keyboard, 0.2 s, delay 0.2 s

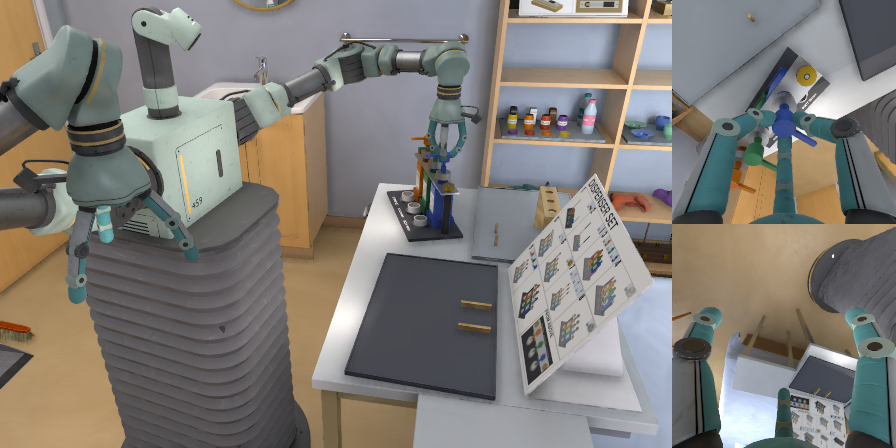R -279 362 600, 0 100 0, 38 0 93, 142, tips 0 -82 147, 71 41 147, -71 41 147. L 273 518 1354, 0 100 0, -30 0 -95, 21, tips 0 19 146, 17 -9 146, -16 -8 146. Base. Camera 1537, -1 47 88, 100 2 0

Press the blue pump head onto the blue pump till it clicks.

L> f4 x16
